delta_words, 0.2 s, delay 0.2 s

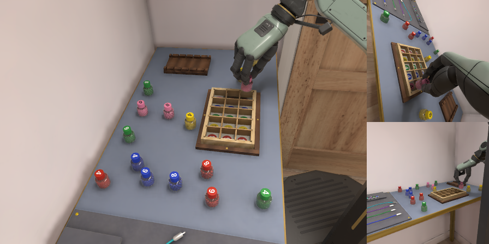R 148 474 643, -15 98 15, -87 -6 -50, 13, tips 19 39 149, 31 71 150, 8 70 149, -13 51 67. Base. Camera 574, -6 71 70, 100 8 0

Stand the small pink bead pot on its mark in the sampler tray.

R down 13 near 3 tipaway 0 close 12t502512497i499493498m500495498r500499501 B500500500
